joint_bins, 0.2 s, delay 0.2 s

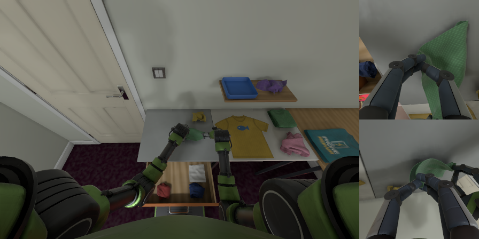R joints 1 -9 112 -12 -66 -104, 518 -190 903, 36 44 -82, -48 84 24, 0, tips 0 -1 144, 12 2 146, -12 5 146. L joints -32 8 91 -12 -62 -161, 507 -26 861, -3 1 -100, 96 -27 -3, 0, tips 0 -1 141, 12 5 144, -12 0 145. Torso joints 698. Base. Head 0 55. Camera 105 -1 1693, 57 0 -82, 0 -100 0

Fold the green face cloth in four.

124 133 129 125 125 121 0 128 128 128 128 128 128 128 128 128 131 127 136 125 128 129 0 128 128 128 128 128 128 128 128 128 128 128 128 128 128 128
